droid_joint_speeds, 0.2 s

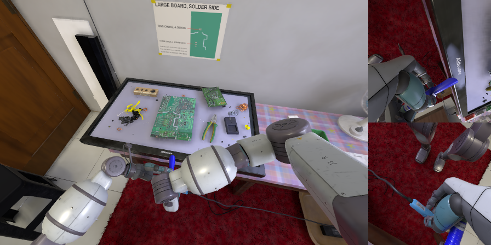R joints 90 19 -116 113 44 -74 -63, 421 41 522, 64 -9 -76, -76 11 -65, 13, tips 21 42 153, 30 74 154, 7 75 155. L joints 23 34 -19 110 77 -69 105, 482 72 609, -2 -100 -3, -2 -3 100, 19, tips 21 -38 153, 30 -78 154, 6 -75 154. Torso joints 372. Base. Head 0 52. Camera 230 0 1315, 62 0 -78, 0 -100 0

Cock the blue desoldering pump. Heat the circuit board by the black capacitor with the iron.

[0.05, 0.01, 0.03, -0.09, 0.08, 0.07, -0.11, 1.00, 0.000, 0.000, 0.000, 0.000, 0.000, 0.000, 0.000, 0.000, 0.000, 0.11, -0.03, -0.02, -0.09, 0.02, -0.04, 0.00, 0.97, 0.000, 0.000, 0.000, 0.000, 0.000, 0.000, 0.000, 0.000, 0.000, 0.000, 0.000, 0.000, 0.00, 0.00, 0.00]
